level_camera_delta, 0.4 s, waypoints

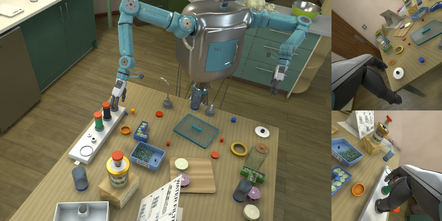R -157 967 1033, -2 100 1, -42 0 -91, 58, tips 15 10 124, 22 83 125, 4 83 125. L 707 911 1200, 0 100 0, 25 0 97, 88, tips 15 5 124, 21 -99 126, 4 -98 125. Base. Camera 1146, 6 69 72, 100 -9 0

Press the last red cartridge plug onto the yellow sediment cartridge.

R646519453500481499501t500499500i500500500m500500500 L500500500500500500499t500499500i500500500m500500500 B500500500
